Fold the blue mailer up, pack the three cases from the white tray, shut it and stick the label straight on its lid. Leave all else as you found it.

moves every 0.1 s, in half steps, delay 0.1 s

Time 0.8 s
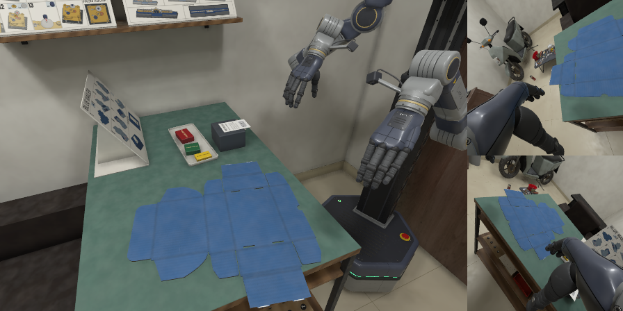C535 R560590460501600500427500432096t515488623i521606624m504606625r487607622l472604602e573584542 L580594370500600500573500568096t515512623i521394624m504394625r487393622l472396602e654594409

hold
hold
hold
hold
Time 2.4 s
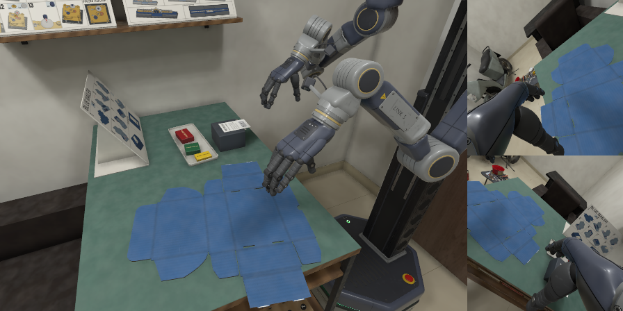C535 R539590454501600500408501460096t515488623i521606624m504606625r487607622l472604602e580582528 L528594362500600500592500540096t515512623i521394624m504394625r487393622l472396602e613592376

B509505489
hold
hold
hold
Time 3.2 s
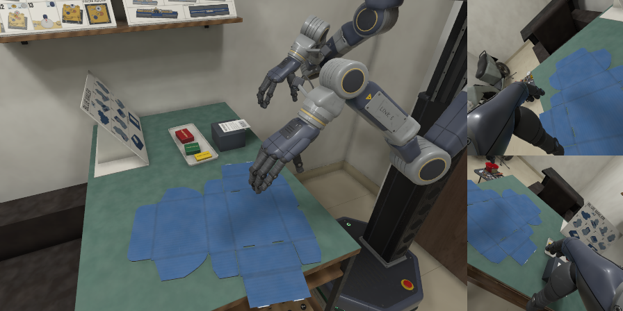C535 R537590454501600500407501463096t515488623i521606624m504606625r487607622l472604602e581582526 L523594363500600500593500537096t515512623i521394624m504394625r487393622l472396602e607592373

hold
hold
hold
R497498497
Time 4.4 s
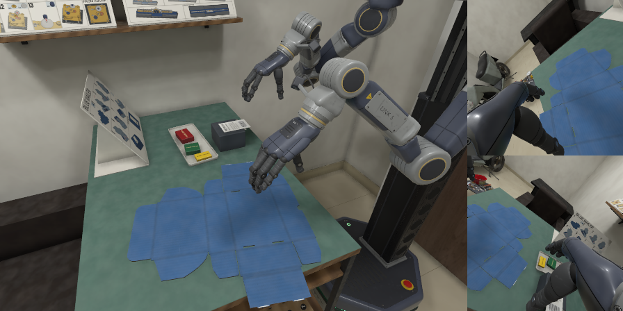C535 R522582447489599493406487467096t515488623i521606624m504606625r487607622l472604602e574585516 L523594363500600500593500537096t515512623i521394624m504394625r487393622l472396602e607592373

R443476470491508511500e481522432
R444486472492508507500e487522427
R450498472493510504500e493522424
R455508472494510500500e500522423
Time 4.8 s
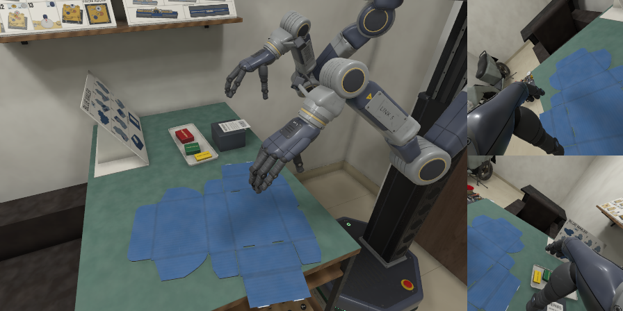C535 R509578441483598488405480474096t515488623i521606624m504606625r487607622l472604602e570590501 L523594363500600500593500537096t515512623i521394624m504394625r487393622l472396602e607592373

R461522473496510495500e507520425
R469536476499510493500e515520429
R478548477502508490500e521520432
R487558479505506488500e525518439
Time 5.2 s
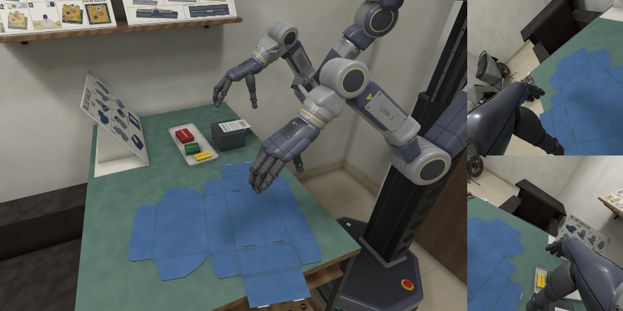C535 R500584435487598487403485482096t515488623i521606624m504606625r487607622l472604602e571594485 L523594363500600500593500537096t515512623i521394624m504394625r487393622l472396602e607592373

R496566480507504486500e528516447
R504568483508504485500e529514454
R510568487510502487500e529510460
R514564488511500488500e527510467
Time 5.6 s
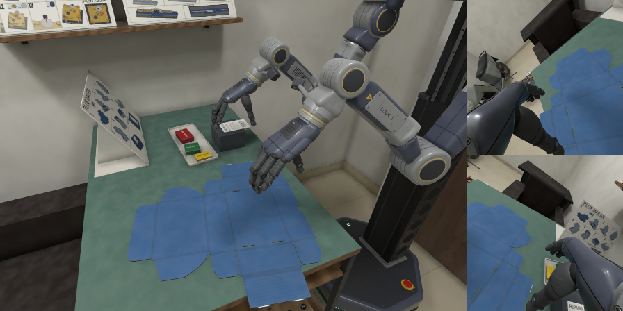C535 R500599431498600492401497484096t515488623i521606624m504606625r487607622l472604602e577598473 L523594363500600500593500537096t515512623i521394624m504394625r487393622l472396602e607592373

R516556491511500488500e522506473
R516548494509500489500e519504479
R515536495506500492500e515504484
R511524498505500496500e509502489
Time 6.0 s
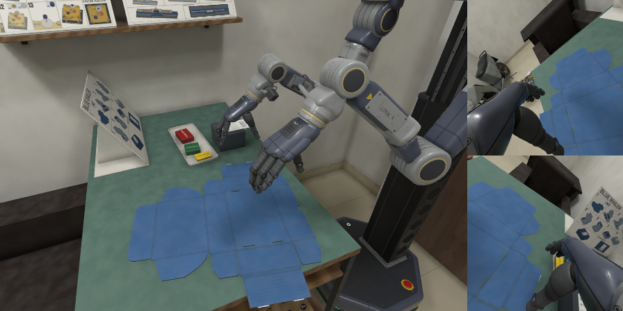C535 R503611430507600500402507484096t515488623i521606624m504606625r487607622l472604602e582600467 L523594363500600500593500537096t515512623i521394624m504394625r487393622l472396602e607592373

R506510500503500497500
R503502500
hold
hold
hold
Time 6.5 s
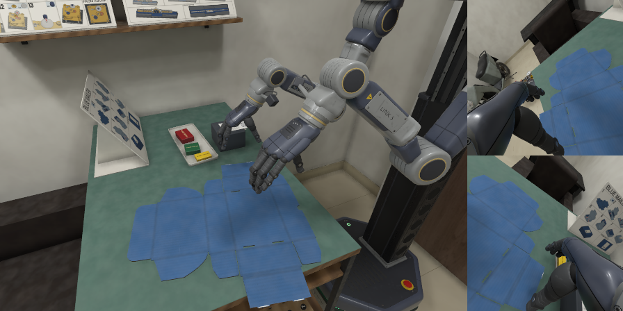C535 R504614430509600502402509484096t515488623i521606624m504606625r487607622l472604602e584600466 L523594363500600500593500537096t515512623i521394624m504394625r487393622l472396602e607592373

hold
R503496500
hold
R503498500
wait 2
R474540504t500502501i500498501m500498500r500498500l500498501 L487536469500506497500t500498501i500502501m500502500r500503500l500502501
R447580506500498500500t500510501i500490501m500489500r500489500l500492504 L472572437502512496500t500490501i500510501m500511500r500511500l500508504
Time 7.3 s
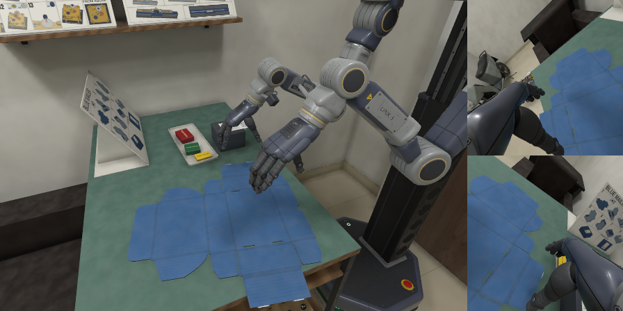C535 R504614430509600501402509484096t515488623i521606624m504606625r487607622l472604602e584600466 L523594363500600500593500537096t515512623i521394624m504394625r487393622l472396602e607592373

R443584504t500511501i500489501m500488500r500488500l500492504 L467588425503514495500t500489501i500511501m500512500r500512500l500508504
R454566502t500513500i500487500m500488500r500488500 L469588424502514496500t500487500i500513500m500512500r500512500
R477538504500500503500t500512500i500489500m500488500r500488500l501495503 L469586424500514497500t500488500i500511500m500512500r500512500l501505503
R495510504t500506501i500498500m500498500r500494500l501494503 L470584425500514497500t500495500i500502500m500502500r500506500l501506503
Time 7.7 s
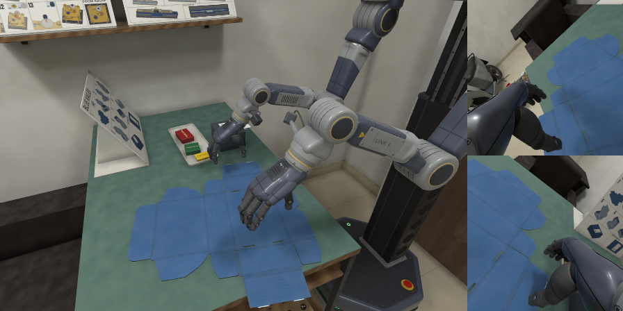C535 R493630430510600502402510483080t515499624i521594625m504595625r488595622l472597606e581599466 L516611348505600501596495527080t515501624i521406625m504406625r488405622l472403606e608592368

Rt501521499i500490500m500493499r500493500l501491503 L470582425502512496500t501479499i500510500m500507499r500506500l501509503
Rt500503500i500496500m500496500r500497500l500498501 L471578430500512497500t500497500i500501500m500501500l500502501
Rt501515499i500491500m500494500l500496500 L482550457500508500500t501482499i500510500m500506500l500504500
Rt499493500i500501500m500498501l499499500 L495516485t499506500i500499500m500502500l500502500
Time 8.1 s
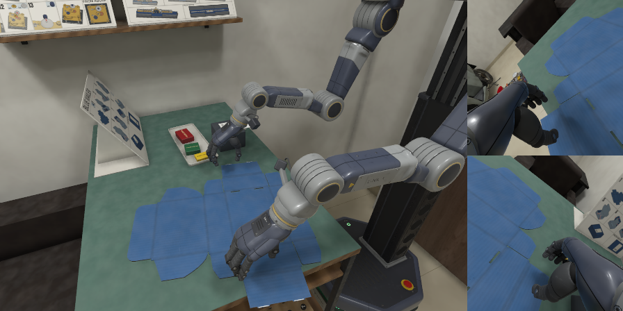C535 R492631431509600502402509483054t516516624i521583626m504586625r488586622l473589609e582599467 L509629332509600502598491517055t516484624i521416626m504413625r488414622l473411609e603586361

Rl500499500 Lm500502500
Rl500499500 Li500497500
Rl500499500
Rt500499500l500499500
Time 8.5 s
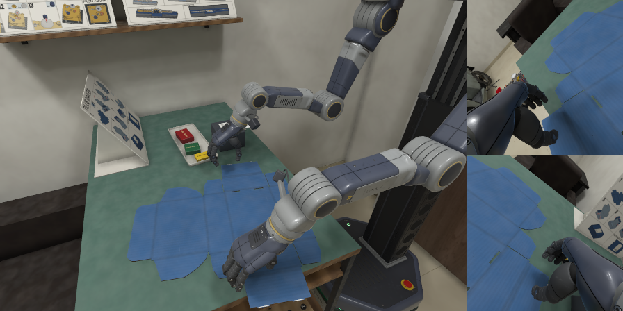C535 R492631431509600502402509483059t515510624i521584626m504584626r488585622l472588609e582599467 L508631330509600502598491516059t515489624i521416626m504415625r488415622l473413609e602585360

hold
hold
hold
L504496502
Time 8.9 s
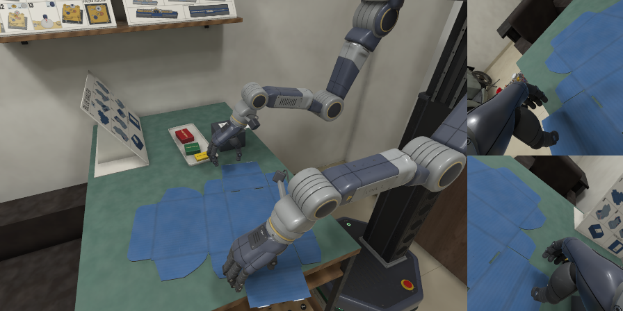C535 R492632431509600502402509483060t515509624i521584626m504584626r488585622l472587609e582599467 L508632330508600502598491516060t515490624i521415626m504415625r488415622l473413609e602585360

hold
hold
hold
R503534500 L503534503
R503568500 L502566506
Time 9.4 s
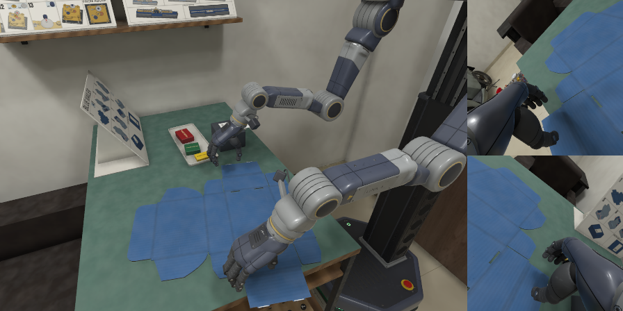C535 R492632431509600502402509483060t515509624i521584626m504584626r488585622l472587609e582599467 L509631330508600502598491516060t515490624i521415626m504415625r488415622l473413609e602585360

R504564502 L504564505
R504540502 L504538502
R507518499 L507518505
R513508497m500501500 L511508509
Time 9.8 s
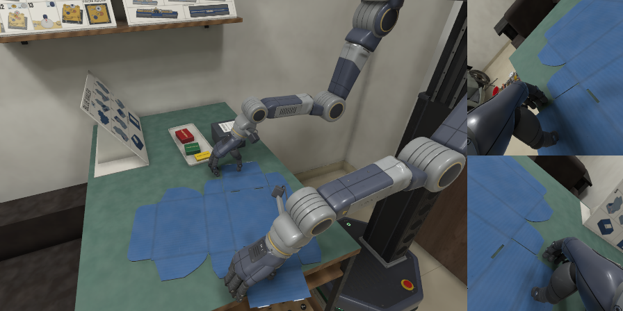C535 R492643431509600502402509483060t515509624i521584626m504584626r488585622l472587609e584601468 L509643331509600502598491516060t515490624i521415626m504415625r488415622l473413609e603586361

R516508494 L512508511
R516508494 L515508514i501502500
R521508500500496497500 L527506516500498497500i501503500
R529508507500494497500i501498500 L544506518502496496500i501504500
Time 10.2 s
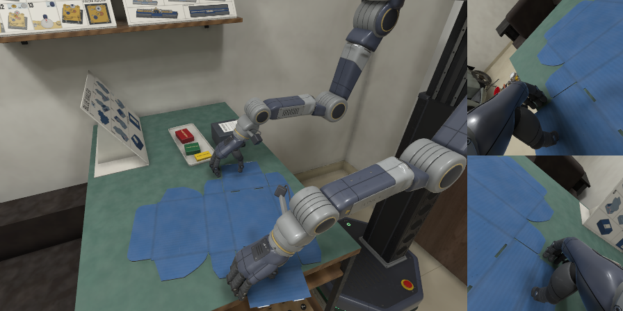C535 R494643430507600501402507484061t515509624i520586625m504585625r488585622l472587609e586601468 L510643332507600501598493517061t515490624i520413625m504415625r488415622l473413609e605588362

R539508514500492497500i501497500 L564506522502494496500i501505500
R547508521502490496500i500496500m500498500 L582506528502490496500
R551506522502488496500i500496500m500497500 L587506531499488496500i500504500
R551506522500488494500 L587506531499488496500i500504500m500502500
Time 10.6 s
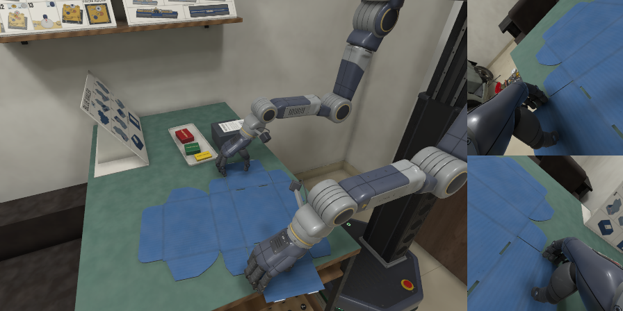C535 R500644432506600502403506478062t515509624i521586625m504586625r488585622l472587609e592604471 L522643336507600502597493522061t515490624i522415625m504415625r488415622l473413609e617597367

R549506521502488496500i500496500m500497500 L588506532502490496500
R549508521502488496500 L587506531502490496500
R551508520502488496500 L585506532502488496500m500501501
R550506518502488496500i500496500 L584506531502488496500i499503500
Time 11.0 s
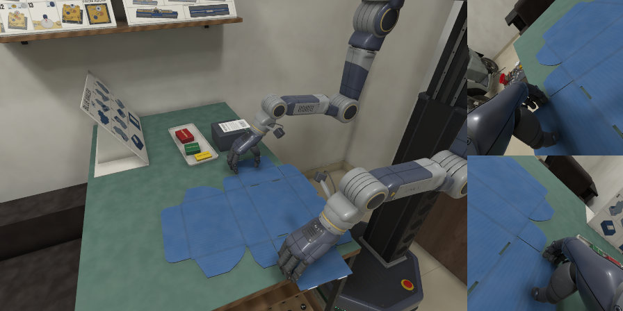C535 R510644436506600502405506469060t515509624i521585625m504584625r488585622l472587609e601606475 L540644343506600502595494530059t515490624i522416625m504416625r488415622l473413609e633605375

R540506516502490496500 L566506525502492496500
R528506511 L546506516
R515506505502498496500i500496500 L526506509503498495500i500501500
Rm500500501 Li500500501
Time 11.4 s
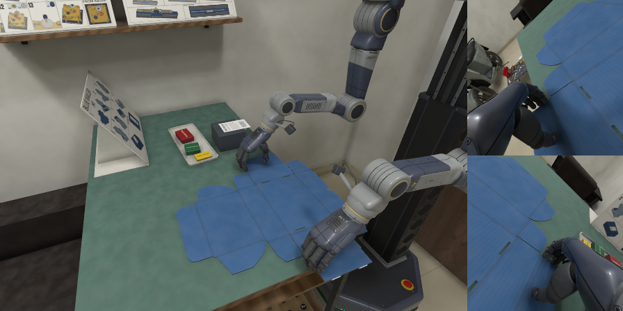C535 R517644439506600503407506464060t515509624i521585625m504583625r488585622l472587609e607607478 L553643348506600502593494536059t515490624i521418625m504415626r488415622l473413609e646607380

L507508502502498496500
Lm500502499
Rm500501500 Li500499500
Ri499498500 Li500499500
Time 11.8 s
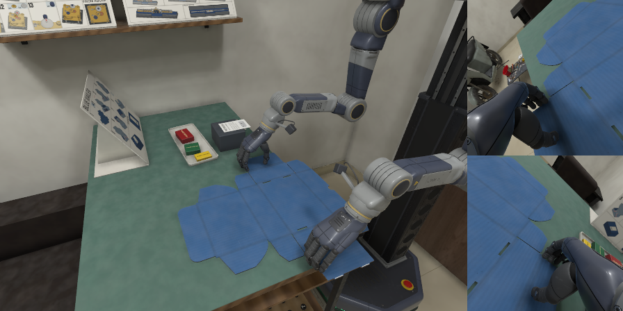C535 R517643439506600503407507463059t515509624i521582625m504583625r488585622l472587609e608607478 L553643348506600503593493537059t515490624i521418626m504415626r488415622l473413609e646607380

Ri499499500m500501500 Li500498500 B499500500
Ri499500501 B492500500
B483500500
B480500500
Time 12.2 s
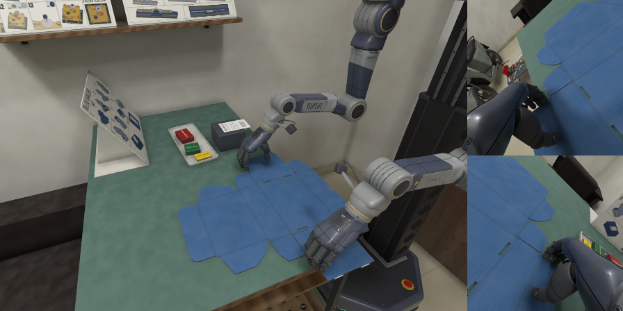C535 R518644439506600503407507463060t515509624i521583625m504585625r488585622l472587609e609607479 L554643348506600503593493537060t515490624i521416626m504415625r488415622l473413609e648607381

Ri500496500 B487500500
Ri500496500
Li501500499
hold
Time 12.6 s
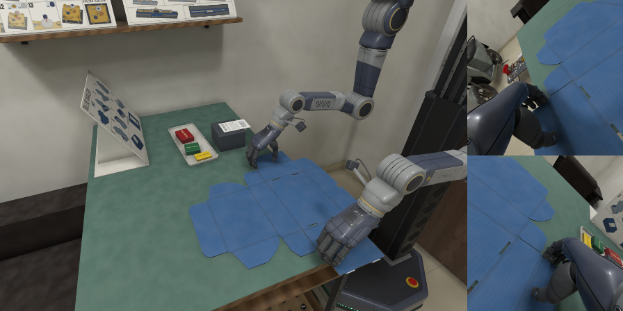C535 R525643442506600503407507463060t515509624i520584626m504585625r488585622l472587609e614607481 L562643351506600503593493537060t515490624i521416626m504415625r488415622l473413609e653607383

Ri501502500 Lm500500501
Ri501506500 L504504502500500497500i500495500m500498501
Ri501507500 Li500494501
Ri501507500 Li500496501m499498501
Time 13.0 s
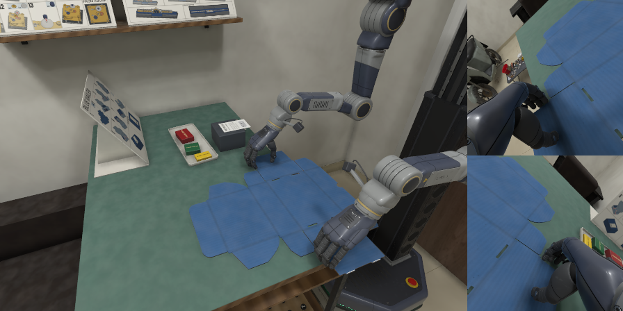C535 R524643442507600503407507463057t515509624i521578625m504585625r488585622l472587609e614607481 L560644351507600503593492537058t515490624i521417625m504418625r488415622l473413609e653607383

Ri501507500 Lm499497501
Ri501508500 L503506500i500496500
R499498498500500500500 L501498502500500500500i500496500m500497501
R479478491503500492500i500507500 L499482517498504504500m500497501
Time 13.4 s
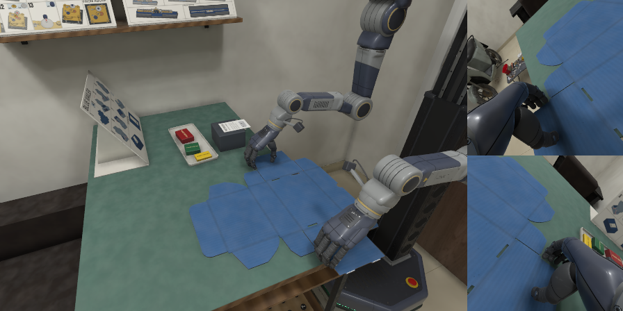C535 R524643442506600503407507463060t515509624i522583625m504585625r488585622l472587609e614607481 L560643351507600503593492537059t515490624i521416625m504417625r488415622l473413609e653607383

R456454480507500478500 L498460538498508510500i500499500m500497500
R441452469513500466500i499498500 L506462566497514515500i500502500m500500499
R436468462517500459500i499496500 L515480588496518520500i500503500
R439478463517500459500 L518492598494518521500m500501500
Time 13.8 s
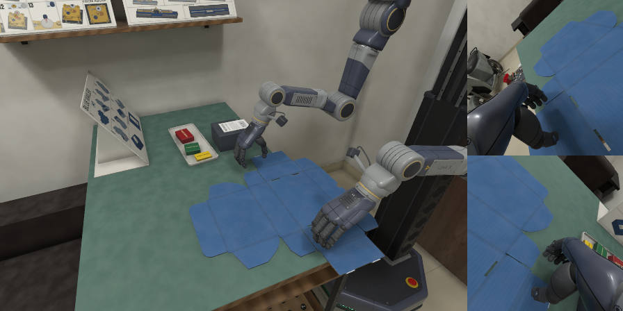C535 R514636437526596510411527464062t515509624i521587625m504585625r488585622l472587609e596603474 L560637361498600501596502529061t515490624i521414625m504415625r488415622l473413609e658607385

R449484468514500464500i500498500 L519494599495518522500
R458494470511500470500 L518494595495518522500
R474512472509500477500 L516498581497516518500
R489524478507500484500 L512506563498512513500
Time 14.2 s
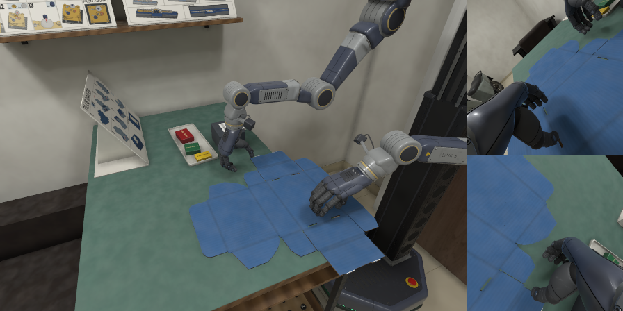C535 R504634430550584520422554469060t515509624i521585625m504585625r488585622l472587609e570586462 L563636382482598498597518516060t515490624i521416625m504415626r488415622l473413609e673605388

R498520489 L507522536498508507500
L503532513
R503502500 L501534502501500502500
R506500500 L503530500
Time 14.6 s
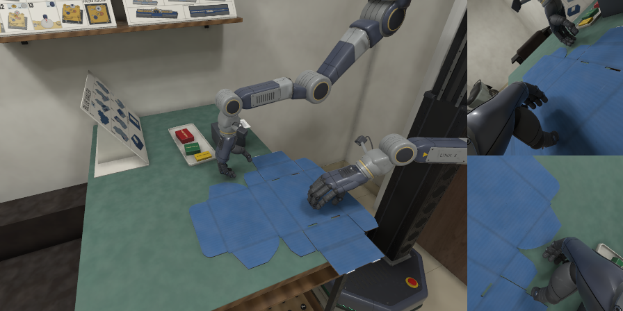C535 R503637428555581522425559470060t515509624i521585625m504585625r488585622l472587609e564579459 L564641389477597498597523511060t515490624i521416625m504415626r488415622l473413609e679604388

R518500506 L503520500500500500500
R530500511
R536502511
R535502510 Lt501500501m501501500
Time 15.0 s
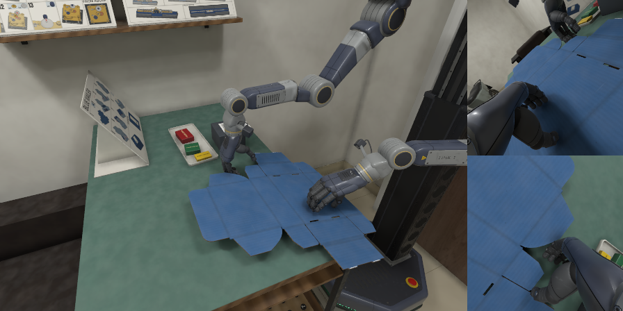C535 R508637429554581521425558470060t515509624i521584625m504585625r488585622l472587609e568583460 L564643389477597498597524511060t514491624i521416625m503415625r488415622l473413609e679603388

R536502511
R533502511 L502510499500500497500
R521500506 L499512498501500486500t501500500
R507496502 L497514500502500475500
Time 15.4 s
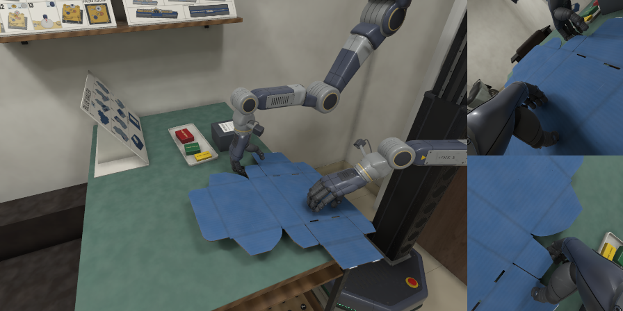C535 R515637431554581522425558470060t515509624i521584625m504585625r488585622l472587609e575590463 L564643389478598498597522511060t515490625i521416625m504415625r488415622l473413609e679604388

R503482497 L496514498504500468500
R508466493 L497514500504500468500t501500500
R514462483 L501514502503500476500
R518466472i500498500 L506512500503500485500
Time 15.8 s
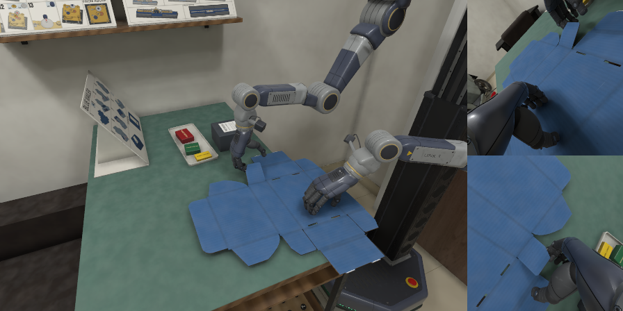C535 R516633430554581521425558470061t515509624i521586625m504585625r488585622l472587609e575590463 L563643389499600500599501511061t515492624i521416625m504417625r488415622l473413609e667606385

R518472463502500499500 Lm500499501
R517482462 Lt500499500
R517492459i501498501 Lm500499501
R519498457 Lt499500500
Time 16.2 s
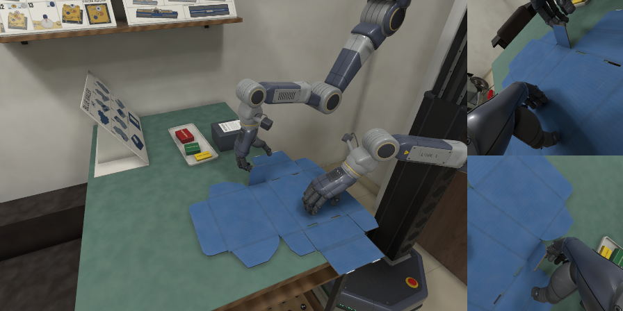C535 R520628422555581522425559471061t515509624i521585625m504585625r488585622l472587609e575589459 L563643389502600501599498511060t516491624i521415625m504416625r488415622l473413609e664607385

R518508456
R515516459
R513522466
R511522470i500500499
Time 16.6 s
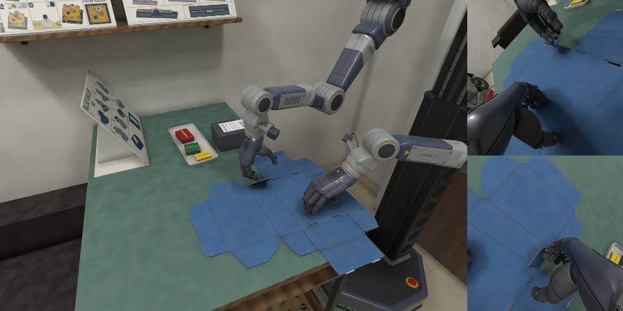C535 R523630413555581522425559471060t515509624i521583626m504585625r488585622l472587609e576588455 L563643389501600500599499511060t515491624i521415625m504416625r488415622l473413609e664607385

R509522474 Li499501501
R509522477
R505514488i500502500
R502504496 Lm500499501
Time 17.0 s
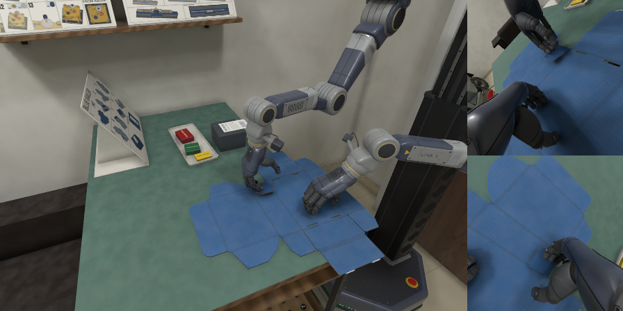C535 R525635408555581522425559471059t515509624i521582625m504585625r488585622l472587609e576587453 L563643389501600501599499511060t515491624i521415626m504416625r488415622l473413609e664607385

Li500501500
Ri500502500 L506514500
hold
Ri500502500 Lm500498501
hold
R498502501i500502500 Li500500499
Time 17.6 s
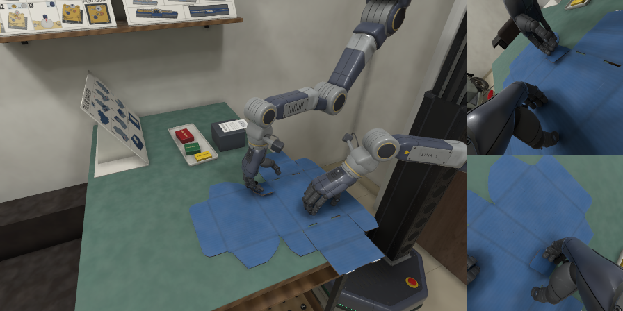C535 R525635407555581522425559470060t515509624i521584625m504585625r488585622l472587609e576587452 L563643389501600501599499511060t515491624i521416626m504416625r488415622l473413609e664607385

hold
hold
hold
R498476523498500501500 L499482474502498490500m500497502
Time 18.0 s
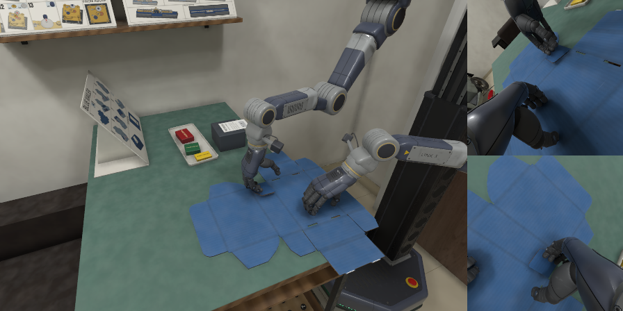C535 R524636407555581522425559470060t515509624i521584625m504585625r488585622l472587609e576587452 L563643389501600500599499511060t515491624i521416625m504416625r488415622l473413609e664607385

R497452545497500505500 L489456444502494487500
R502452548493500511500 L468450417503488485500i500500501m499500500
R515464539492496518500i500500501 L456464403503484479500m500502499
R539488524485490529500i500499500 L450474398505484478500
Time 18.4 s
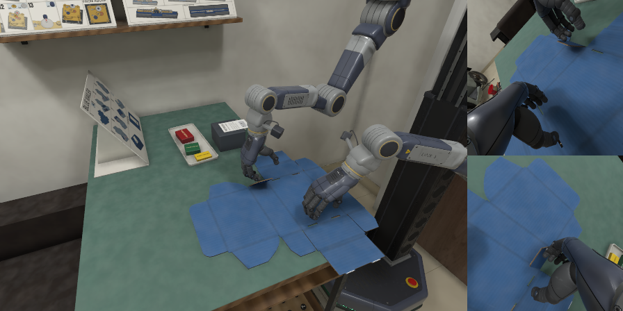C535 R524628414551584520422555469061t515509624i521585625m504585625r488585622l472587609e579591457 L559637378509600502598491516061t515491624i521416625m504413627r488415622l473413609e655607383

R563510509479486539500 L448478400505484475500
R574518503477486544500 L444484413508484469500
R571518503478486542500 L440492427510484465500
R567522501477484541500 L442500444510488465500
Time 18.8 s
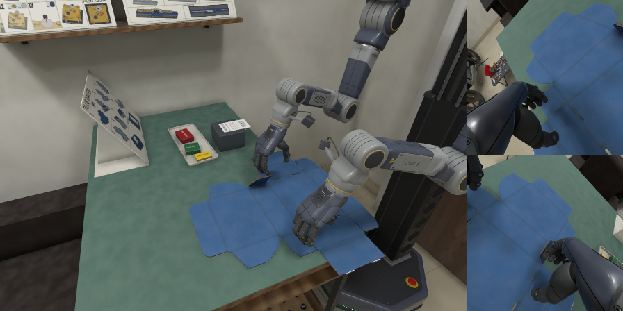C535 R534629417525596510414526456060t515509624i521584625m504585625r488585622l472587609e599603470 L548632357529595509591470527061t515491624i521416626m504415626r488415622l473413609e629601374

R565524499477484541500 L449506459510490468500
R564524501479486539500 L458512473508492472500
R557524502480488535500 L471522491506496479500
R545526501484490527500 L483528504504500489500
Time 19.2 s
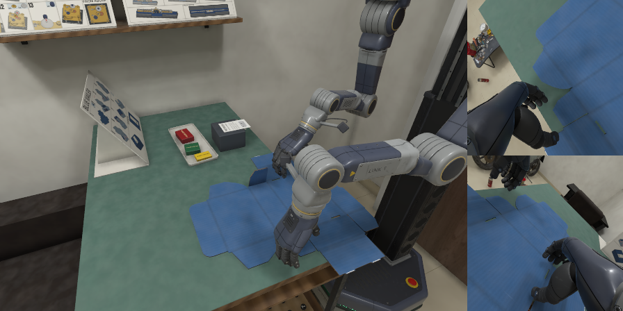C535 R547634417493600494417491445060t515509624i521584625m504585625r488585622l472587609e625607488 L537633347551584520578445530061t515491624i521416626m504415626r488415622l473413609e606584365

R527532501490494516500 L494520508502500496500
R511538501 L500506503
R503536500
R503530500 L507500502
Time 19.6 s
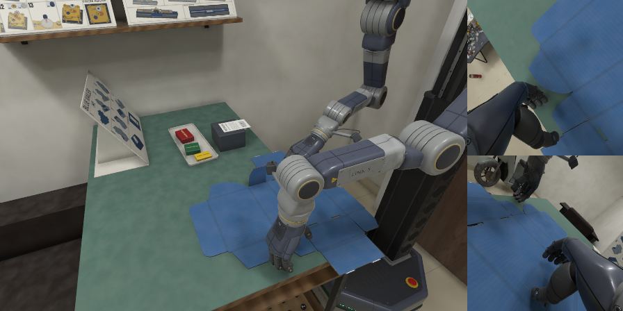C535 R552640417480597486422476442060t515509624i521584625m504585625r488585622l472587609e636604496 L535637348556580522575440529061t515491624i521416626m504415626r488415622l473413609e601578364

R501520502 L521500509
Rt501501500 L531502515
L534502515
Rt502501500 L534502515
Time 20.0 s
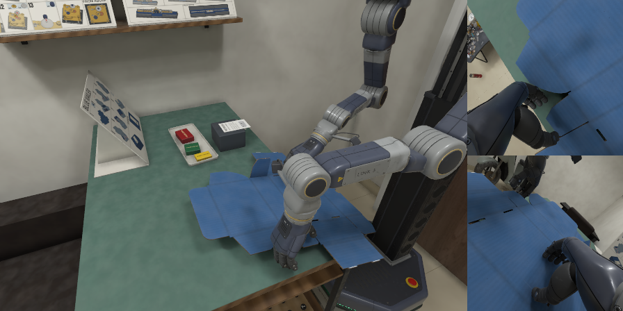C535 R552643416480597486422476442061t514509624i521584625m504585625r488585622l472587609e636603496 L539637349555581522575441529060t515491624i521416626m504415626r488415622l473413609e605583366

L534502515
R500514503503500497500 L530500514
R498516501510500487500 L516500507
R496516498517502477500m500499501 L504494505
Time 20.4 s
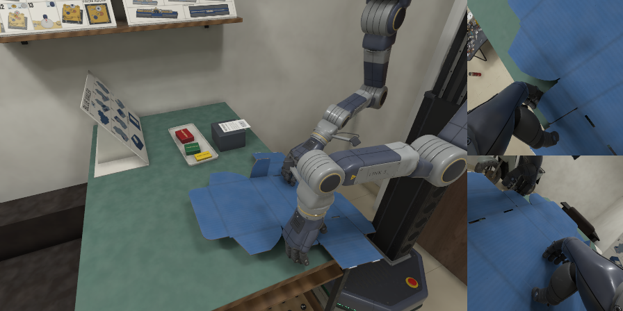C535 R552643416481597487422477442061t514509624i521584625m504585625r488585622l472587609e635604496 L546637353555581522575441529060t515491624i521416626m504415626r488415622l473413609e612590368

R496516498519502473500t502501501 L501480507
R499516498518500474500t502502501 L500466513
R501516502513500481500 L497462524
R505514503508500488500 L493466532
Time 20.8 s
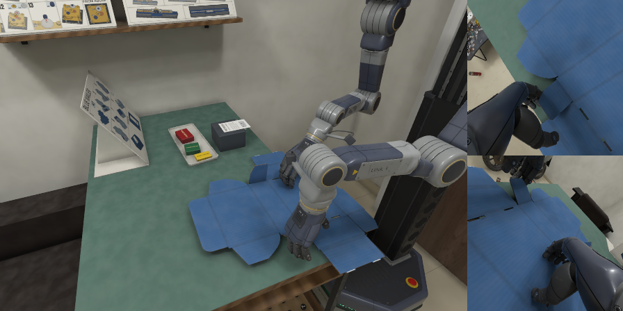C535 R551643416497600499419497441061t514508624i521584625m504584625r488585622l472587609e626606489 L546633354555581522575441529061t515491624i521415626m504415626r488415622l473413609e612590368

R507514505t503503500 L488474539i500502499
Rt500500499 L487482543
L485492544
Rt498499500 L484502543i501501500
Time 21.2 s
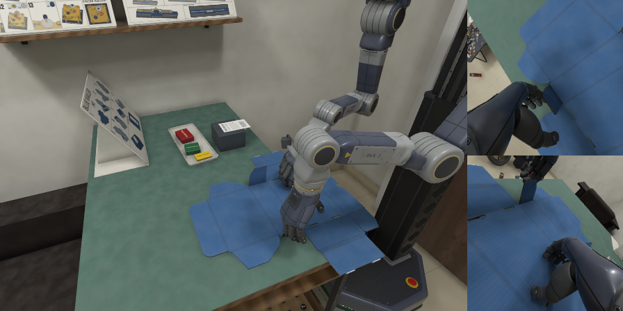C535 R551643416501600501419501441058t517511625i521584625m504584625r488585622l472587609e624607487 L544628362555580522575441529060t515491624i521416625m504415626r488415622l473413609e609589371

L484510543
L484518540
Ri500500501 L486522533
L488522529i500499501
